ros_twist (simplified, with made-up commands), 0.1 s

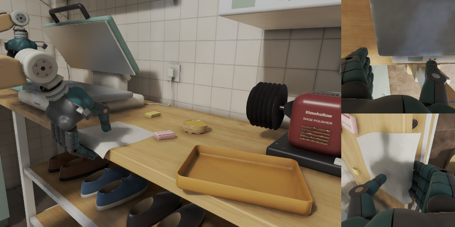R 437 -284 866, 57 10 -81, -82 7 -57, 68, tips 0 -48 181, 43 45 184, 14 45 184, -14 45 184, -43 45 184. L 500 420 995, 0 0 -100, 0 -100 0, 156, tips 0 97 180, 43 -93 183, 14 -93 183, -14 -93 183, -43 -93 183. Camera 68 -901 1115, 74 63 -24, 65 -76 3

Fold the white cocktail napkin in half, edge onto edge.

right_twist: {linear: {x: -0.002, y: -0.003, z: 0.010}, angular: {x: -0.01, y: 0.11, z: 0.00}}
right_gripper: {position: 0.059}
right_thumb: {thumb_x: 0.000, thumb_y: 0.013, thumb_z: 0.000}
right_index: {index_x: 0.000, index_y: -0.023, index_z: 0.000}
right_middle: {middle_x: 0.000, middle_y: -0.023, middle_z: 0.000}
right_ring: {ring_x: 0.000, ring_y: -0.023, ring_z: 0.000}
right_little: {little_x: 0.000, little_y: -0.023, little_z: 0.000}
left_twist: {linear: {x: 0.000, y: 0.000, z: 0.000}, angular: {x: 0.00, y: 0.00, z: 0.00}}
left_gripper: {position: 0.156}
left_thumb: {thumb_x: 0.000, thumb_y: 0.000, thumb_z: 0.000}
left_index: {index_x: 0.000, index_y: 0.000, index_z: 0.000}
left_middle: {middle_x: 0.000, middle_y: 0.000, middle_z: 0.000}
left_ring: {ring_x: 0.000, ring_y: 0.000, ring_z: 0.000}
left_little: {little_x: 0.000, little_y: 0.000, little_z: 0.000}
